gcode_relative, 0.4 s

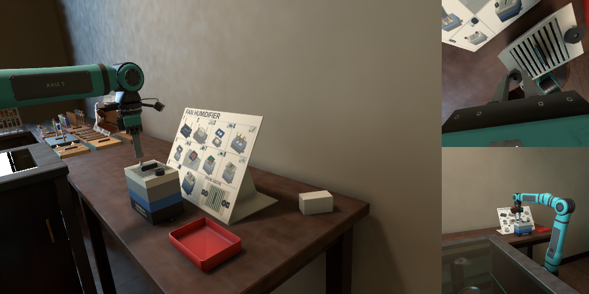R 478 102 175, 0 0 -100, -28 -96 0, 27. Camera 250 -765 407, 50 82 -27, 84 -54 -10

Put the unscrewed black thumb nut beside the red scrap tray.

G91 G1 X-5.6 Y-24.6 Z59.6 A-0.4 B0.0 C-31.5 S0.0
